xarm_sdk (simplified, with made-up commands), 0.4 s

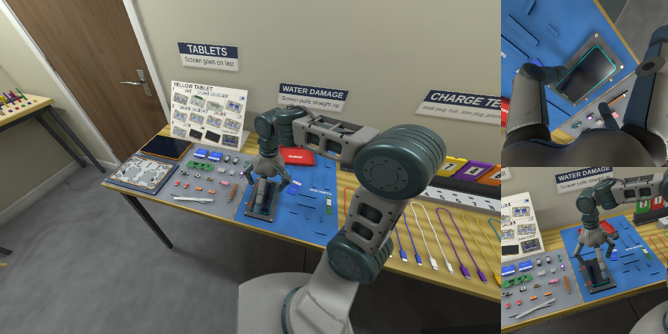R 444 93 101, -1 0 -100, 31 95 0, 85, tips 0 -51 157, 124 0 138, 0 53 158, -124 0 138. Base. Camera 21 161 632, 70 -2 -72, -3 -100 0
arm.set_servo_cartesian([443.8, 93.0, 101.1, -179.8, -0.4, 161.7])
arm.set_gripper_position(451)
arm.move_thumb(0.0, -51.3, 157.4)
arm.move_index(124.1, 0.0, 138.1)
arm.move_middle(0.0, 52.9, 157.6)
arm.move_ring(-124.1, 0.0, 138.1)
base.move(0.0, 0.0, 0.0)

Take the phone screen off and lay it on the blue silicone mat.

arm.set_servo_cartesian([449.0, 91.1, 83.5, -179.8, -0.3, 161.7])
arm.set_gripper_position(440)
arm.move_thumb(0.0, -50.5, 157.0)
arm.move_index(123.2, 0.0, 138.5)
arm.move_middle(0.0, 50.7, 157.2)
arm.move_ring(-123.2, 0.0, 138.5)
base.move(0.1, 0.0, 0.0)
